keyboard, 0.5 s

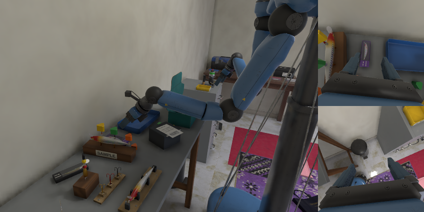R 479 409 1532, -33 89 32, 62 -6 79, 94. L -136 453 889, -57 75 33, 50 0 87, 63. Base. Camera 1402, 1 38 93, 100 -4 0

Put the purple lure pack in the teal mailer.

L> a15 f2 s7 i1 q4 z3
